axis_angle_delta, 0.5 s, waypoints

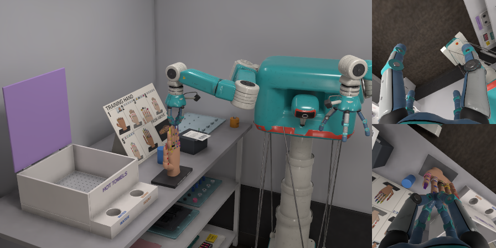R 312 -498 239, 1 -3 -100, 93 -36 2, 0, tips 0 -6 122, 6 0 122, 0 7 122, -3 0 121. L 488 149 348, 0 0 -100, 0 -100 0, 126, tips 0 73 123, 73 0 123, 0 -73 123, -73 0 123. Base. Camera 2011 64 921, -89 -27 -36, -29 96 0

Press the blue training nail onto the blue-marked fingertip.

right position: 0.0 -0.1 -0.1; rotation: 0.53 0.84 0.13 0.1; gripper: 0.0; thumb: 0.0 2.0 -1.4; index: -2.9 0.0 -2.4; middle: 0.0 -2.9 -2.3; ring: 2.5 0.0 -2.2
left position: 0.1 -0.1 0.0; rotation: 1.00 -0.03 0.01 0.1
